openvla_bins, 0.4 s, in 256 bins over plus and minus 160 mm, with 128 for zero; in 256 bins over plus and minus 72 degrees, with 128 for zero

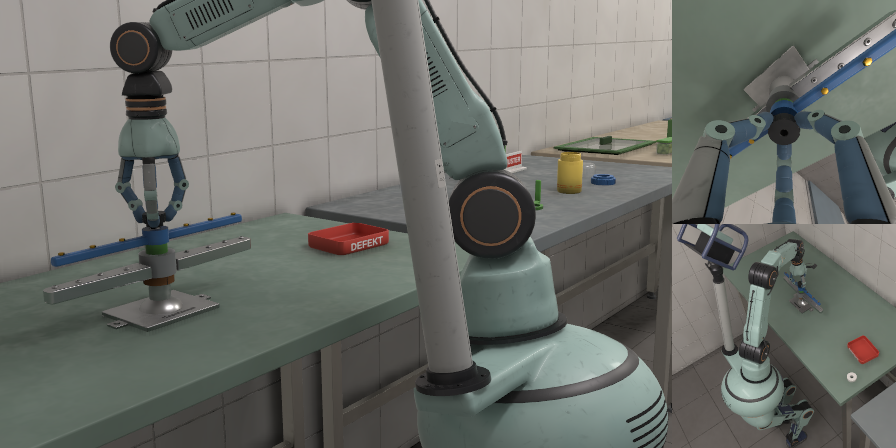R -280 -15 1240, 2 97 23, 94 6 -33, 27, tips 0 -22 147, 19 11 147, -18 11 146. Base. Camera 415, -2 -97 -22

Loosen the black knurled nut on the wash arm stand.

128 128 129 128 142 132 57 128 113 133 143 140 135 112 136 135 128 128 128
